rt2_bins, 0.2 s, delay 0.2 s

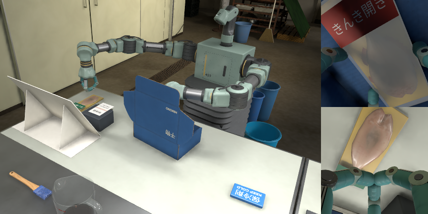R 549 -557 90, 0 0 -100, -11 99 0, 0, tips 0 -8 133, 6 3 134, -7 3 134. L 514 -11 21, 0 0 -100, 100 -2 0, 92, tips 0 65 146, 43 -25 147, -40 -26 146. Base. Camera 1439 616 803, -70 -52 -49, -61 79 4

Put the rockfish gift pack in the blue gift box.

0 128 128 127 128 128 128 29 128 104 129 149 140 128 109 139 128 128 128 128 128 128 128 76 128 131 128 131 127 128 126 127 128 128 128 128
